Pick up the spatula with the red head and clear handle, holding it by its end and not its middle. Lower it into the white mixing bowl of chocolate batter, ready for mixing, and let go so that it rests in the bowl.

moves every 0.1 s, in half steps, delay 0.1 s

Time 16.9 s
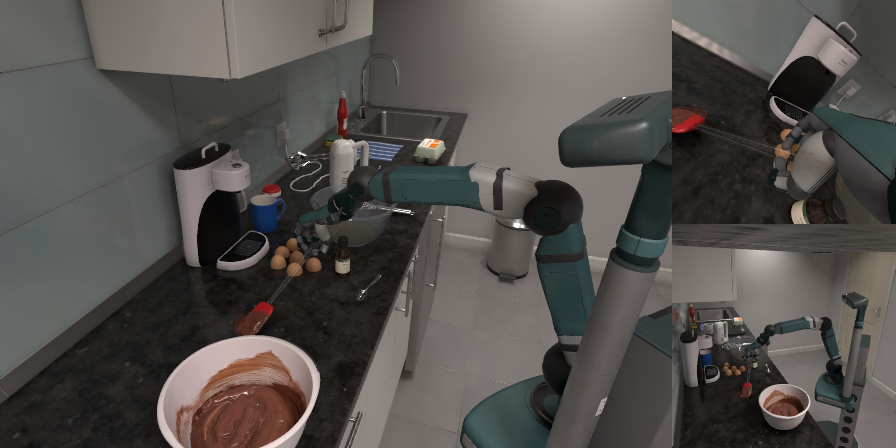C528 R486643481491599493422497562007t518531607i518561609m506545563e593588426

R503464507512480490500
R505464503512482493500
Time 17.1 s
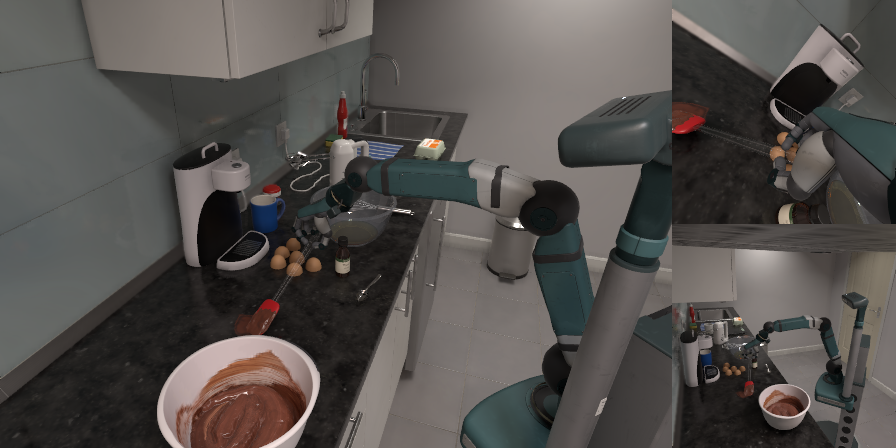C528 R487639482496600497417498556007t518531607i518561609m506545563e592588426

R508462501513482494500
R510462500516482497500
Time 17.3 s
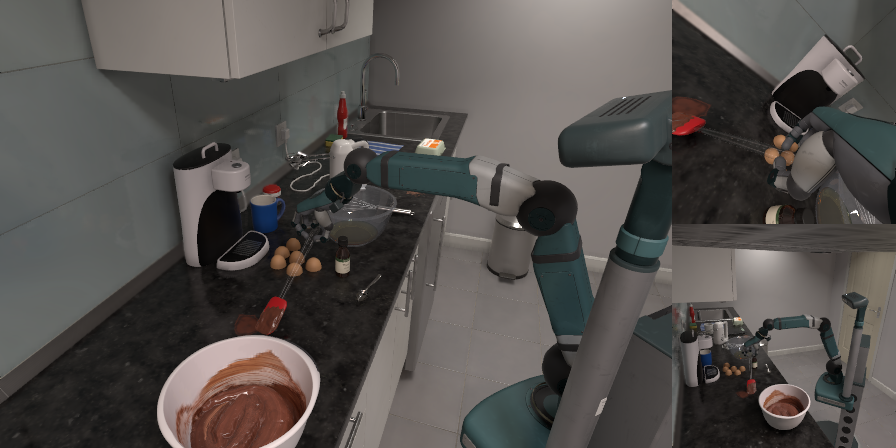C528 R488635483498600501413498550007t518531607i518561609m506545563e593588426

R512466498516484500500
R512466496514484501500
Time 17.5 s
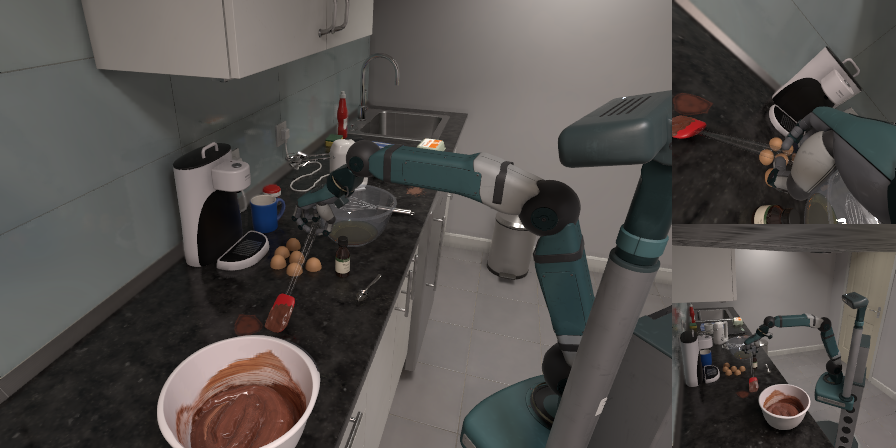C528 R489631483498600508410495544007t518531607i518561609m506545563e594587425

R513466494516484500500
R513468494517486502500
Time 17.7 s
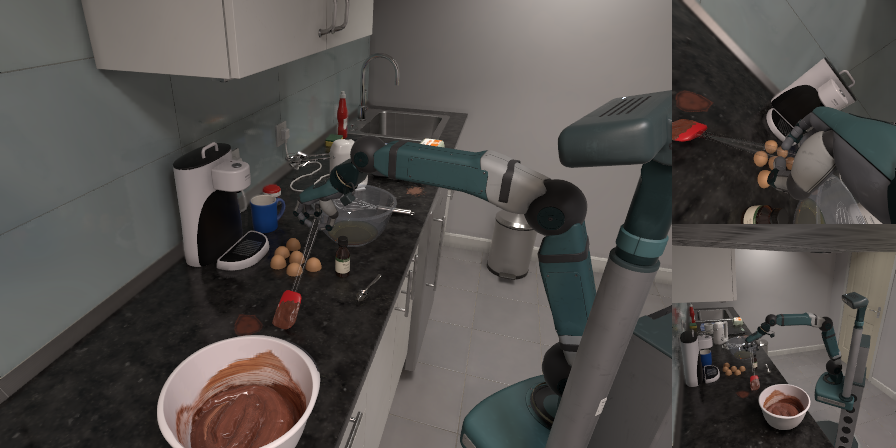C528 R490627483498599513408493538007t518531607i518561609m506545563e597587424

R513466494515486503500
R515466493517486502500
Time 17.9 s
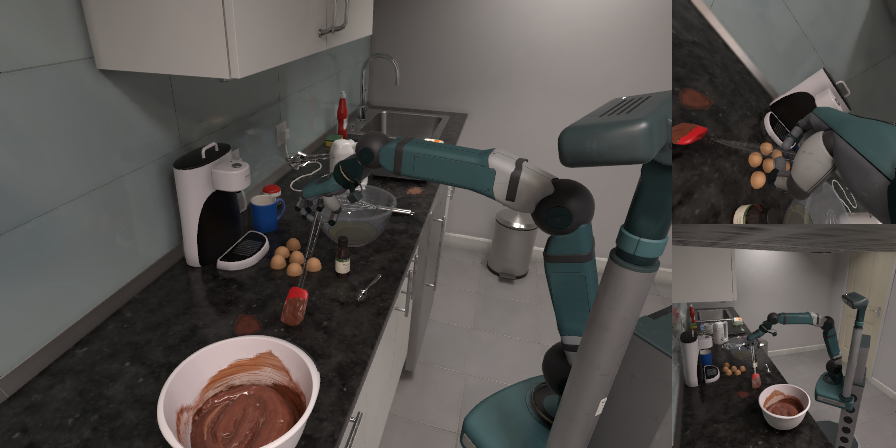C528 R492624482496598519406490532007t518531607i518561609m506545563e599586422

R513468494517486502500i501493496
R515466493517486502500t500503498
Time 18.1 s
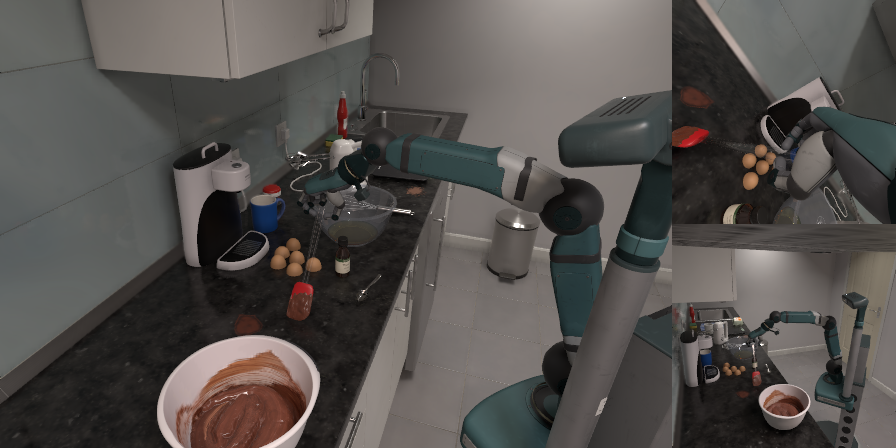C528 R493620482494596526404487526007t518531607i518561609m506546562e602585421

R513462487517486502500t500504498
R507454474517484502500t500505497i502491495
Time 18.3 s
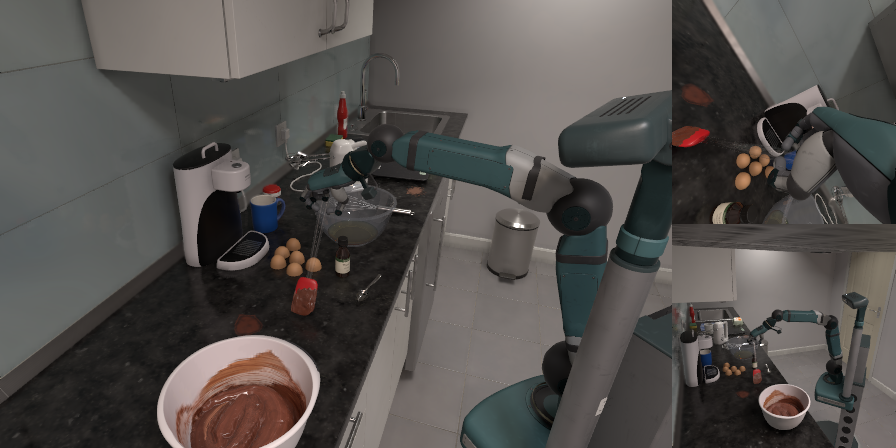C528 R494617482492595530403485521007t518531607i518561609m506546562e603585420

R503450459515482503500
R493448441509482505500i502492495
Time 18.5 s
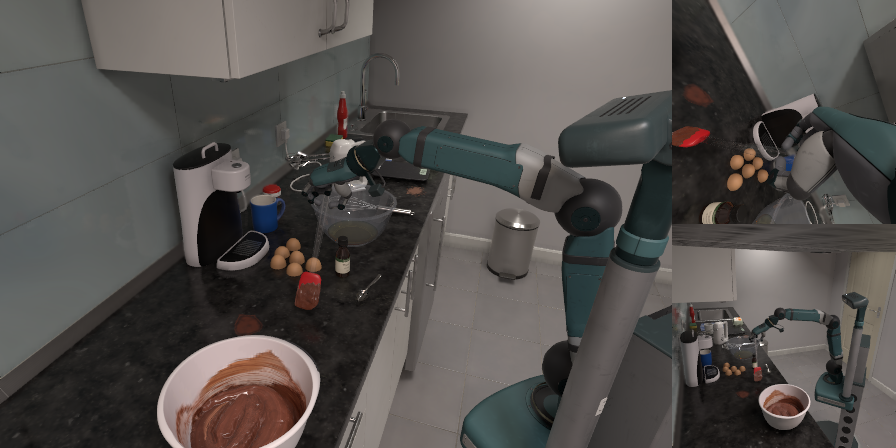C528 R495611478489592537402483512007t518531607i518561609m506546562e607584417

R485446427504484505500t500503498i501493496
R480448421501484504500
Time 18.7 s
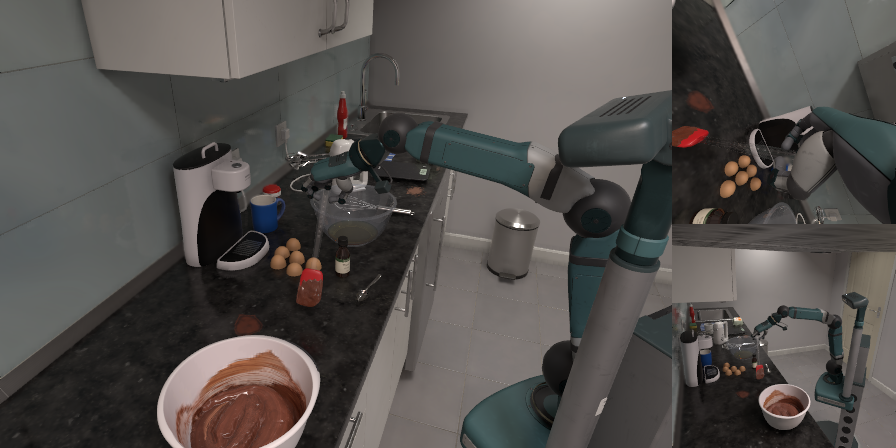C528 R495606474485591539402481507007t518531607i518561609m506546562e608584416

R477448418499484506500t500504498i501492495
R479448417499484506500t500505497i502491494
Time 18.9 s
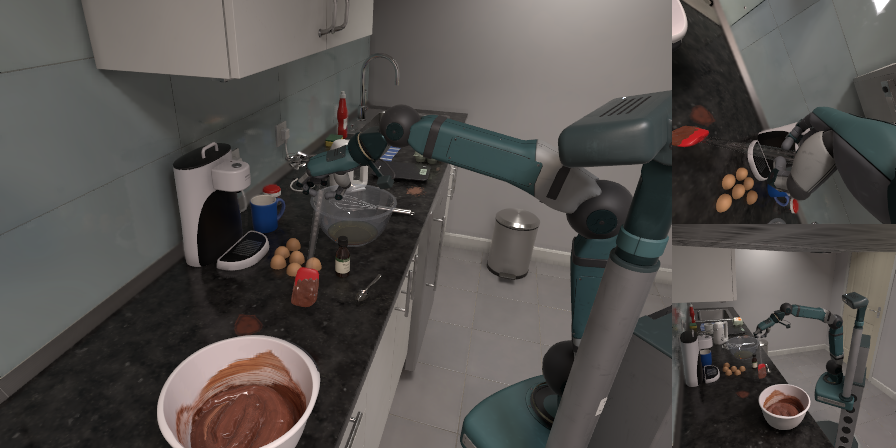C528 R492599463481590538402479499007t518531607i518561609m506546562e609584415

R477450415499482506500t500507497i502490494
R476454414499482506500i502489494
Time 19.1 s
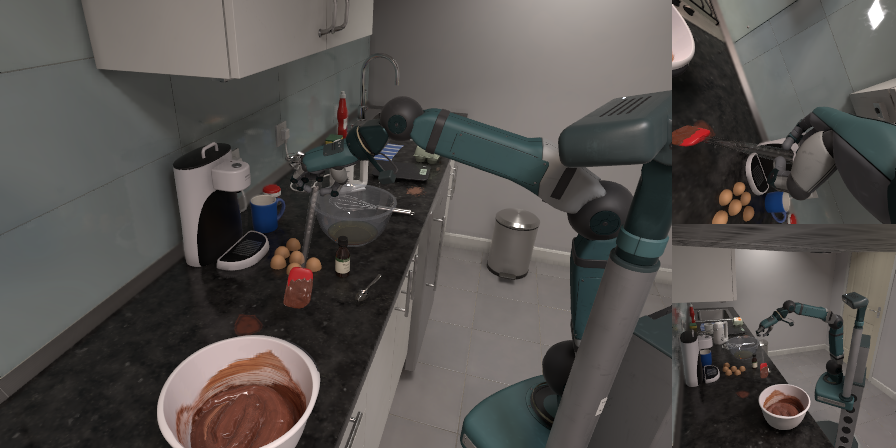C528 R489593455476590537403477493007t518531607i518561608m506546562e608584414

R476458411498482507500t500509496i502488493
R477462408498482507500
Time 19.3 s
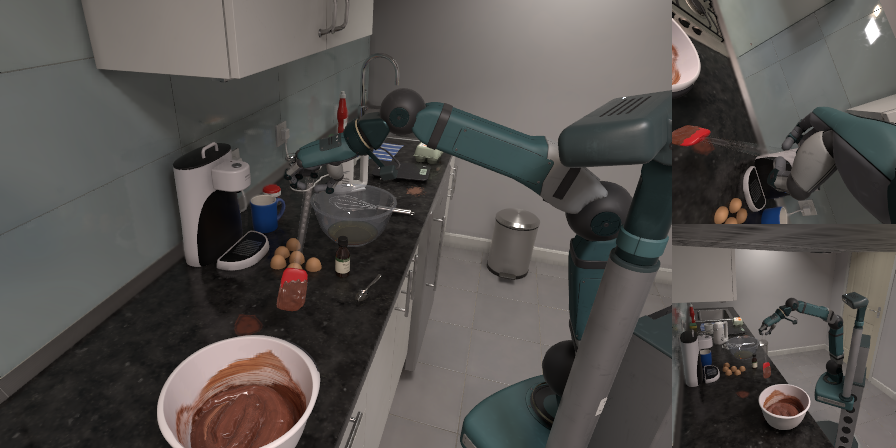C528 R487588446472589536404475487007t518531607i518561608m506546562e607584414

R476468406498482507500
R474476405498480507500
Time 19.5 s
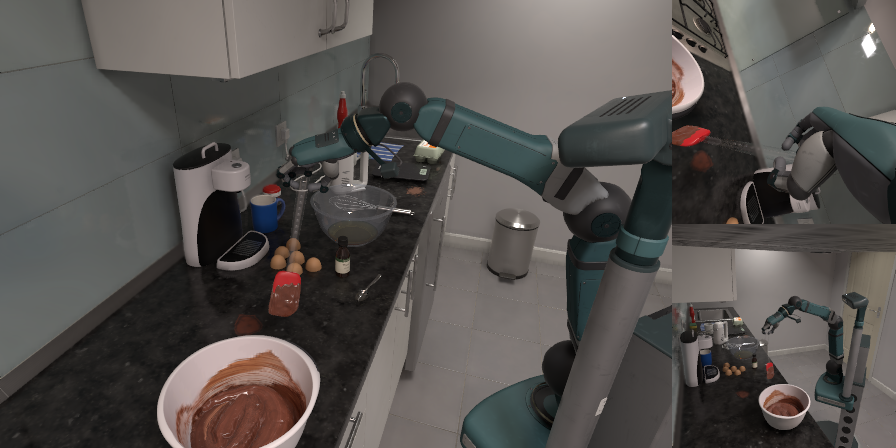C528 R484584436468589533406473480007t518531607i518561608m506546562e606584413

R475482402499480506500
R476490404497480505500
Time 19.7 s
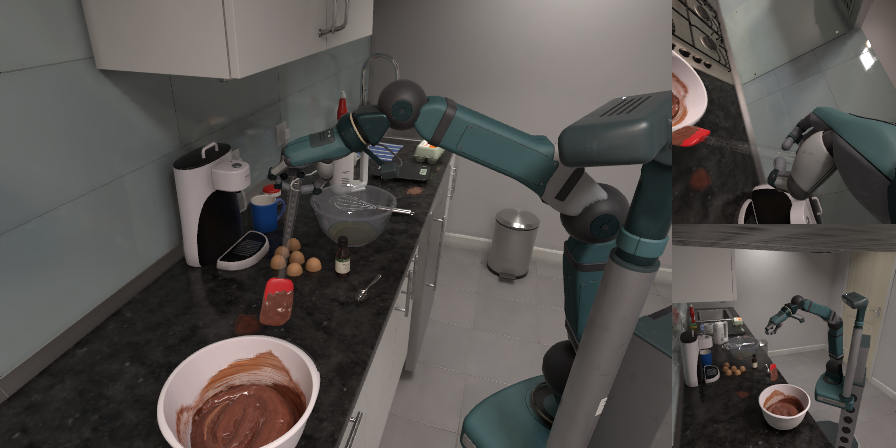C528 R482582428464588531407471475007t518531607i518561608m506546562e605584413

R476496406497482505500
R480500418497484505500
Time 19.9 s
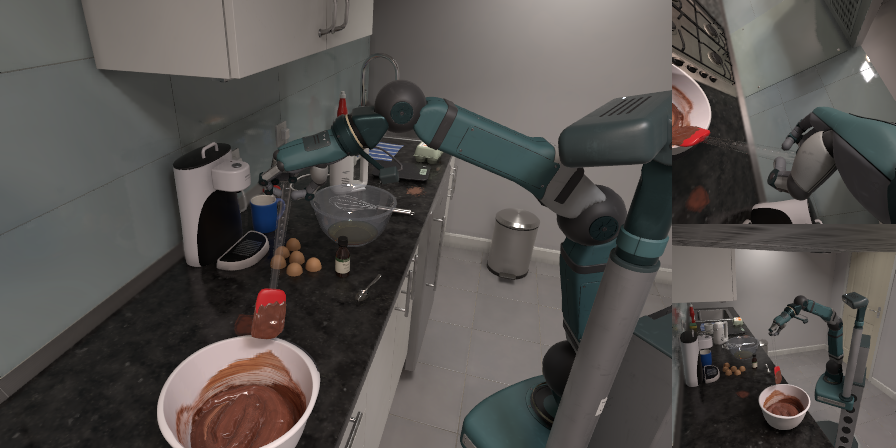C528 R478581416460587528411469467007t518531607i518561608m506546562e602584412

R484502433497488505500
R488502450498492504500
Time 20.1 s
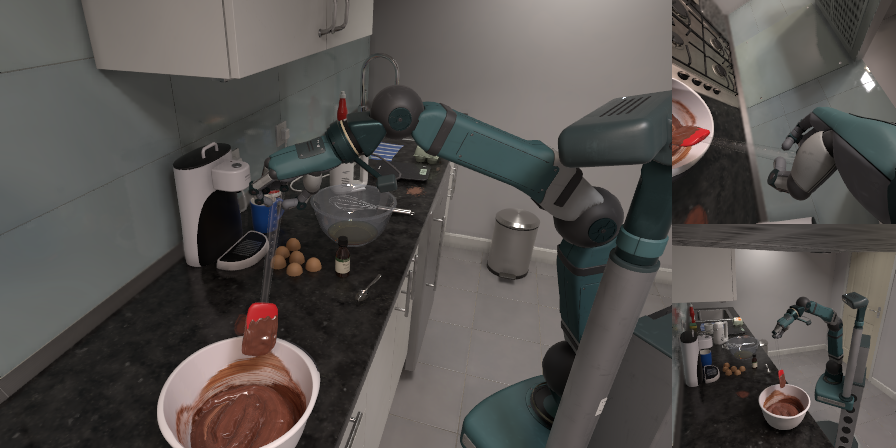C528 R476581409458587526412468464007t518531607i518561608m506546562e602585411

R492502465498494501500
hold
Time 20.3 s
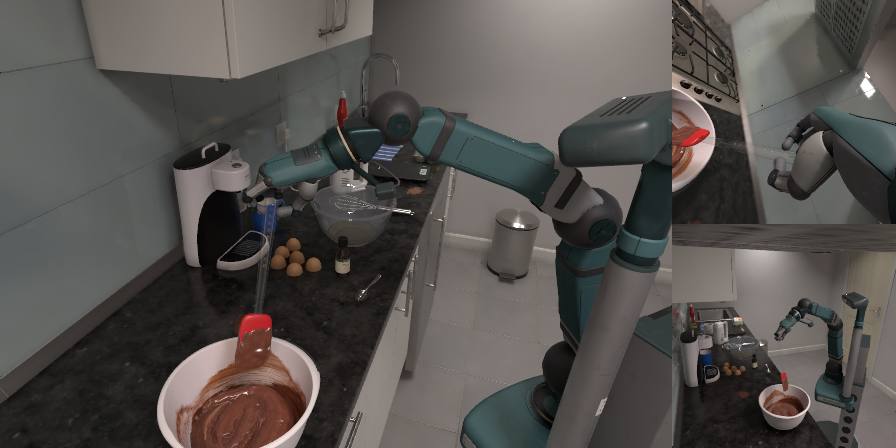C528 R475581403455586523414466461007t518531607i518561608m506546562e600585410

R499500493498498501500
hold
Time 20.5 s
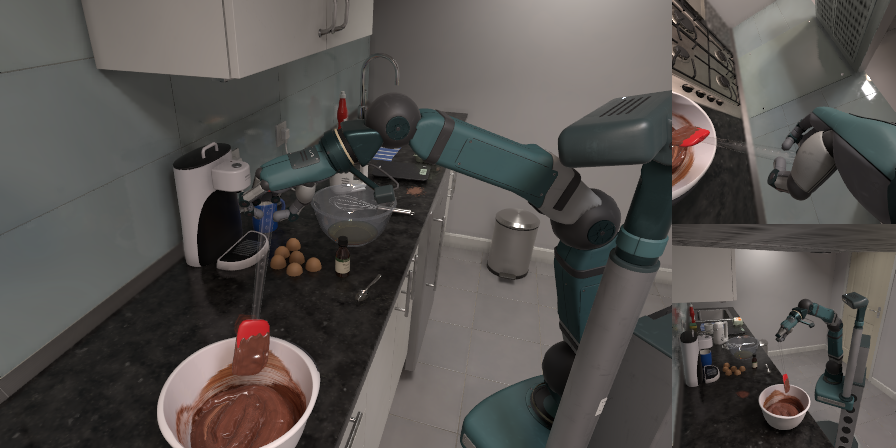C528 R474581402455586523415466460007t518531607i518561608m506546562e600585410

hold
hold
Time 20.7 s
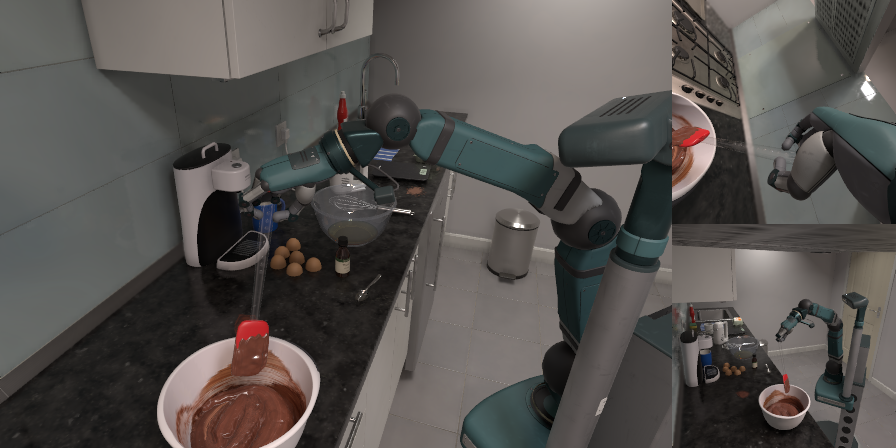C528 R474581402455586523415466460007t518531607i518561608m506546562e600585410

hold
R497508500500500500500
R493522501500500497500
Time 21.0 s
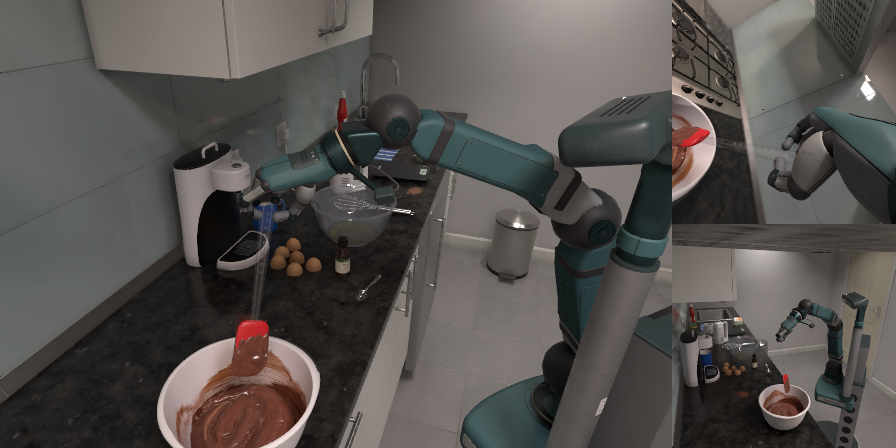C528 R474582402455586523415466460007t518531607i518561608m506546562e600585410

R487538500
R483552498500500497500
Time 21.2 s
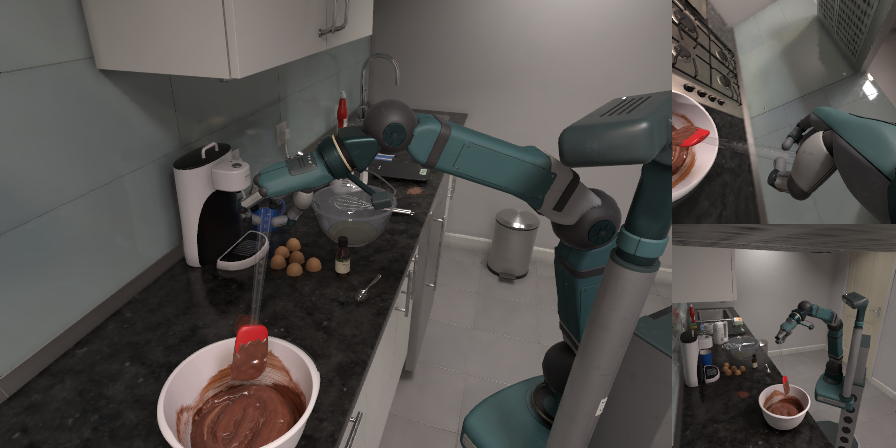C528 R473586402456587523414467460007t518531607i518561608m506546562e600585410

R479564499501500494500
R476574499499500493500t500505498i502491495
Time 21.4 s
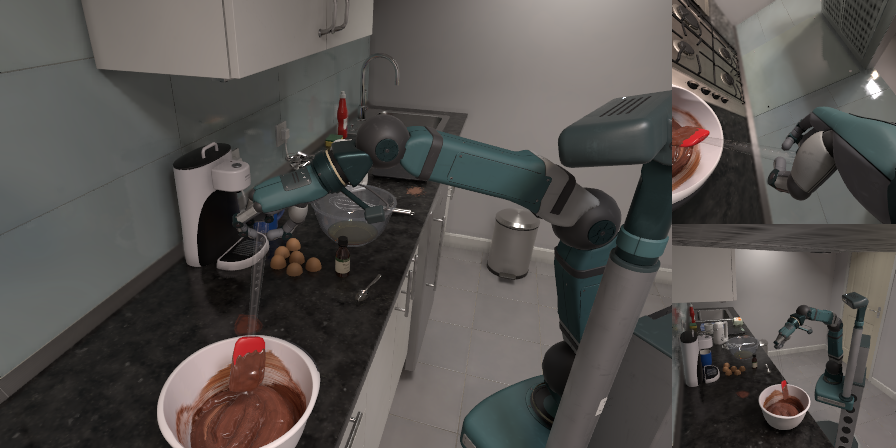C528 R470593402458588523414469460007t518531607i518561608m506546562e600585410

R473580499499500493500t500503498i502493496
R473582499501500494500
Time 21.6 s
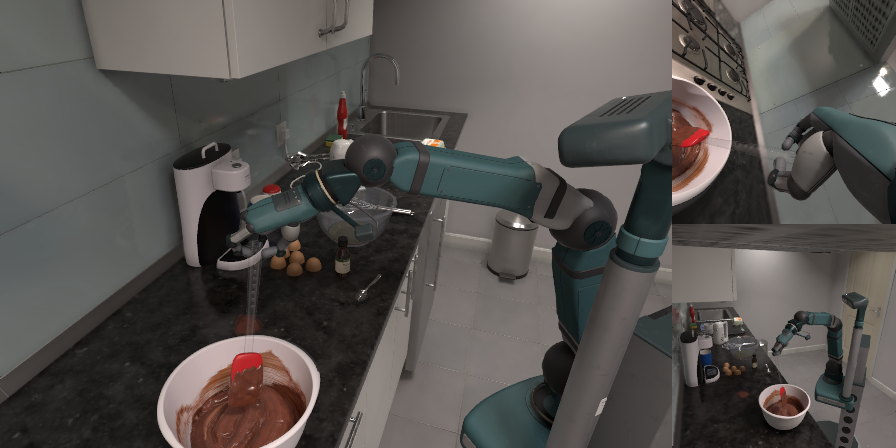C528 R467602401460589523413471460007t518531607i518561608m506546562e598585410

R472580500499500493500
R473576501500502490500t500504498i501492495
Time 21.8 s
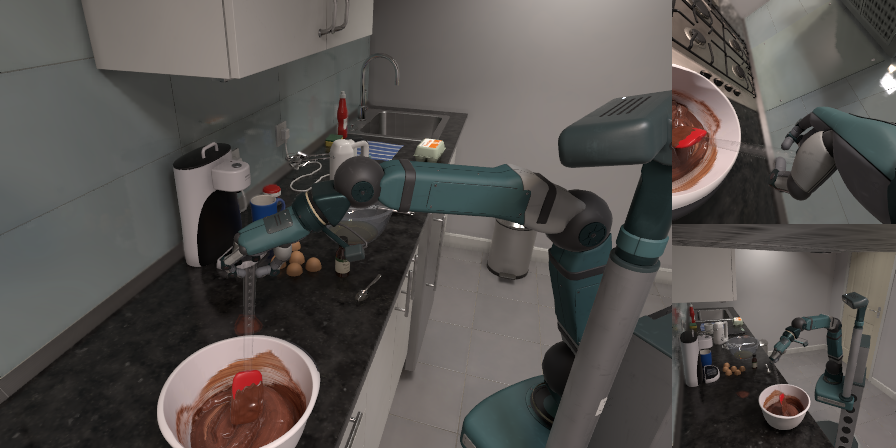C528 R464611402463590523412474460007t518531607i519561608m506546562e595586410

R474564506497504490500t500506497i501491494
R476548509494508487500
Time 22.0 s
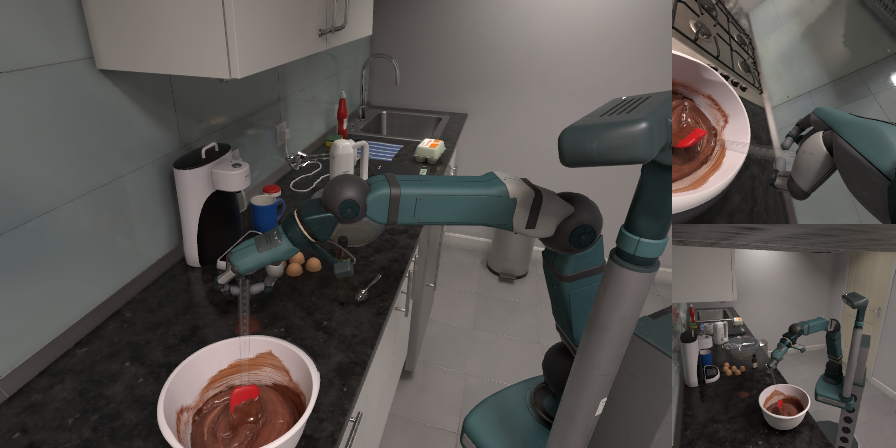C528 R462619402467591523411477462007t518531607i518561608m506546562e592587410

R480534511491508486500t500503498i501493496
R485528510493510488500
